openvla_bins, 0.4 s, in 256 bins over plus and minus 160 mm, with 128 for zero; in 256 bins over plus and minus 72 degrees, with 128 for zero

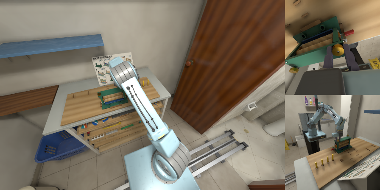R -192 -83 825, 0 70 71, 98 -14 13, 25. Base. Camera 1545, 0 -70 -72

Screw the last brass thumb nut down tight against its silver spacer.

131 122 133 129 192 194 55 128 128 128
